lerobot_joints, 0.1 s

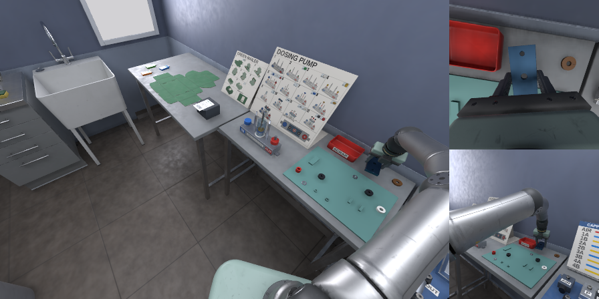R joints 47 68 38 54 -42 52 11, 689 -385 61, 25 -11 -96, -40 -91 0, 54. Torso joints 578. Base. Camera 9 169 730, 65 17 -74, 25 -97 0
{"j1.pos": 47.2, "j2.pos": 68.2, "j3.pos": 38.3, "j4.pos": 54.3, "j5.pos": -41.9, "j6.pos": 52.2, "j7.pos": 11.3, "grip.pos": 49, "t1.pos": 577.5, "forward.pos": 0.0, "left.pos": 0.0, "turn_left.pos": 0.0}

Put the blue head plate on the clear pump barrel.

{"j1.pos": 47.8, "j2.pos": 61.7, "j3.pos": 39.6, "j4.pos": 64.1, "j5.pos": -41.4, "j6.pos": 50.4, "j7.pos": 11.3, "grip.pos": 44, "t1.pos": 577.5, "forward.pos": 0.0, "left.pos": 0.1, "turn_left.pos": 0.0}
